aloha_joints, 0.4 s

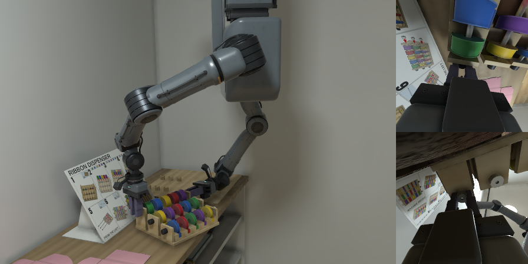R joints -28 11 11 64 -70 39 148, 227 -179 83, 72 70 0, -69 71 12, 23. L joints 68 4 -115 70 -58 -12 21, 425 13 85, 0 0 -100, -69 72 0, 19. Torso joints 762. Base. Camera 205 1434 677, -2 -98 -20, -100 2 -3
[1.183, 0.071, -2.007, 1.222, -1.008, -0.213, 0.372, 0.20, -0.486, 0.191, 0.184, 1.121, -1.229, 0.689, 2.576, 0.25, 0.762, 0.000, 0.000, 0.000]

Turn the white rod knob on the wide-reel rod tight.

[1.184, 0.073, -2.008, 1.222, -1.007, -0.212, 0.367, 0.00, -0.477, 0.182, 0.201, 1.109, -1.251, 0.676, 2.663, 0.14, 0.762, 0.000, 0.000, 0.000]
